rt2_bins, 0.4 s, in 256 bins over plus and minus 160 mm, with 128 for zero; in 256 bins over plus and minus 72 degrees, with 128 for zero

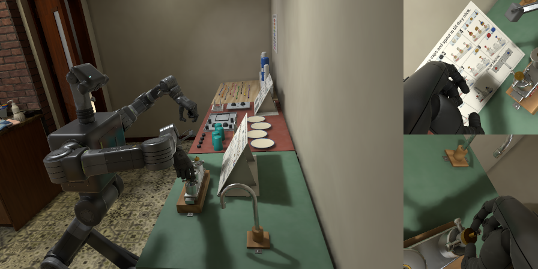R 374 48 131, 2 0 -100, 60 -80 1, 9, tips 14 30 107, 19 64 107, 6 45 63, -10 43 56, -22 42 51. L 338 339 293, 0 0 -100, -94 34 0, 19, tips 17 -23 107, 17 -71 108, 7 -43 74, -10 -40 66, -21 -39 60. Base. Camera 664 -969 747, -19 91 -36, 98 16 -11

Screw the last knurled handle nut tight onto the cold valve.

0 129 127 128 127 129 137 225 123 115 134 127 136 131 128 128 128 128 128 128 128 128 128 128 128 128 128 128 128 204 128 128 128 128 128 128 128 128 128 128 128 128 128 128 128 128 128 128
